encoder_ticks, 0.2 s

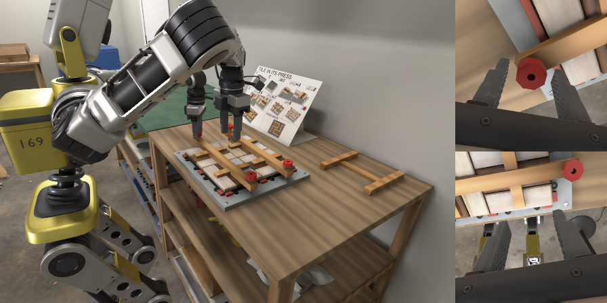R joints 135 28 -126 104 -53 74 -134, 414 -126 1051, 0 0 -100, 18 -98 0, 50. L joints 82 43 -80 111 86 -96 32, 410 157 938, 0 0 -100, -56 -83 0, 51. Torso joints 393. Base. Camera 93 -768 1364, 39 80 -46, 90 -43 2
3590,2372,611,3227,1444,2885,527,50,2979,2541,1137,3307,3026,954,2415,51,393,0,0,2048

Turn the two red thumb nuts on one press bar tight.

3532,2400,618,3241,1379,2869,507,50,2972,2541,1144,3308,3022,951,2728,51,394,0,0,2048
